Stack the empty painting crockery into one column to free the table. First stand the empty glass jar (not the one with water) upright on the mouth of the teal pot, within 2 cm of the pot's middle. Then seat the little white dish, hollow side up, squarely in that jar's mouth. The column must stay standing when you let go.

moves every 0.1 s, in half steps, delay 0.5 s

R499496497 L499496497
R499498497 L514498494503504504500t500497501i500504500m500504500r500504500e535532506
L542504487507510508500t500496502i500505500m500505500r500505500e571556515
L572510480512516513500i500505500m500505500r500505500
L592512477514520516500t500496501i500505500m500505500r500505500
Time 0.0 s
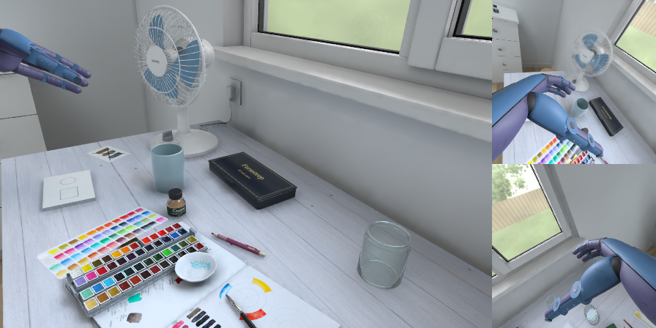C526 R520485285529545585594500467116t515473639i523611642m506611642r489611637e535504146 L432528391583550524537482409116t515527639i523389642m506389642r489388637e293548393

R500496496 L601512472518524518500t500494502i500502500m500501500r500504500
L604512471518524518500t500484504i500508501m500504500
L604512471518524518500t500498500i500501500m500501500
R497496496 L604514471517524520500t500492502i500506501m500504500e606518504
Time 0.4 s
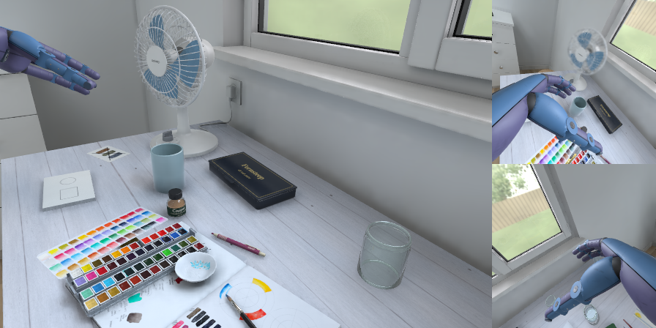C526 R520485285529545584594500467116t515473639i523611642m506611642r489611637e535504146 L438529390582553522533487407116t515524640i523393642m506393642r489393637e299554395

L604514471517524520500t500508498i500498500m500501500e600512501
L603512473516524517500e596508496
L604514471516526517500i500497499m500499500e595508494
L606514472516526517500t500502499e593502493
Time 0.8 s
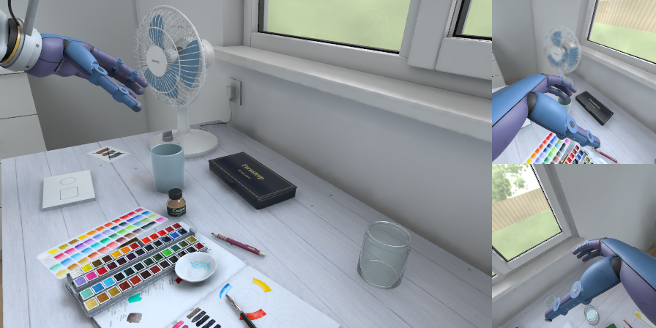C526 R520485285529545584594500467116t515473639i523611642m506611642r489611637e535504146 L459533384577562515518502402100t515513643i523399643m506397642r490397637e325564398

L606514472516524517500e592500490
L603512473518524518500e589496487
L604512471518524518500e589492484
L604516471516524517500e589498478
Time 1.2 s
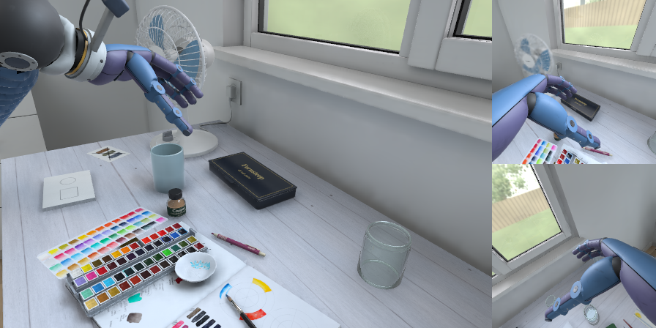C526 R520485285529545584594500467116t515473639i523611642m506611642r489611637e535503146 L480537379570571510499515401104t515518642i523399643m506399642r490397637e347567398

L603518473516524517500e590506471
L603520473515524519500
L603522473515524519500
L602522475516524517500
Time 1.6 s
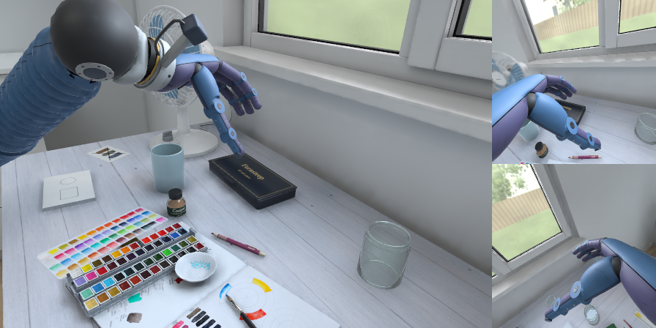C526 R520485285529545584594500467116t515473639i523611642m506611642r489611637e535503147 L502541373561579508479526406106t515519641i523398642m506398642r490397637e366566397

L599528476516524517500
L598534475516524517500e573484470
L592542477516524517500e567484469
L584552479516522517500e561492468
